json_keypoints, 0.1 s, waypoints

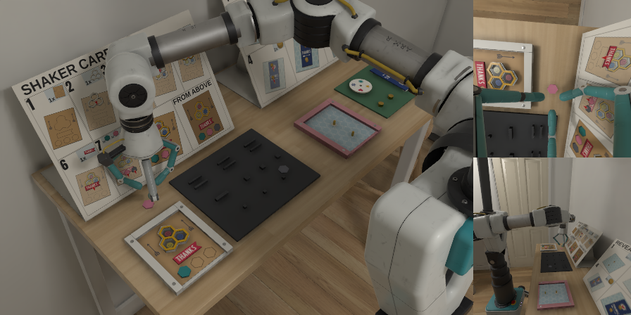R 545 169 21, 0 0 -100, 93 -37 0, 31, tips 0 -22 168, 19 11 167, -19 11 167. Camera -87 468 808, 54 -46 -71, -65 -76 0
{"arm": {"points": [545.6, 168.6, 140.8, 521.9, 178.1, 20.9, 568.9, 159.3, 20.8], "thumb": [0.0, -21.7, 167.7], "index": [19.0, 10.9, 167.4], "middle": [-18.6, 10.8, 167.4]}}

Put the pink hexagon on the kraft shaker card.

{"arm": {"points": [545.1, 175.2, 126.6, 521.9, 184.6, 6.7, 568.1, 166.1, 6.6], "thumb": [0.0, -21.1, 167.8], "index": [19.1, 10.9, 167.4], "middle": [-18.7, 10.7, 167.3]}}
